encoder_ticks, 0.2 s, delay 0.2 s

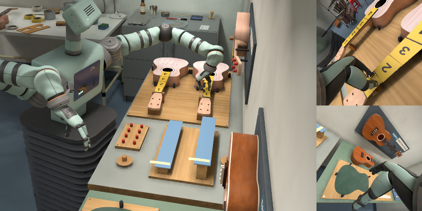R joints 54 136 -39 123 123 -62 54, 381 -433 287, 0 0 -100, 97 -25 0, 81, tips 13 -10 103, 18 89 104, 3 90 105. L joints 86 79 -88 73 -105 113 -11, 495 463 88, 33 10 -94, 90 27 34, 7, tips 12 -24 105, 13 -51 105, 5 -36 62. Torso joints 237. Base. Camera 1005 -1164 934, -38 79 -49, 90 44 2
2668,3593,1600,3453,3452,1345,2668,81,13,-10,103,18,89,104,3,90,105,3023,2950,1048,2876,849,3333,1921,7,12,-24,105,13,-51,105,5,-36,62,237,0,0,2048

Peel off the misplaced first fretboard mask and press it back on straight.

2668,3593,1601,3453,3453,1344,2668,81,13,-10,103,18,89,104,3,90,105,3026,2945,1046,2867,848,3337,1915,14,12,-21,105,12,-60,106,5,-36,62,237,0,0,2048
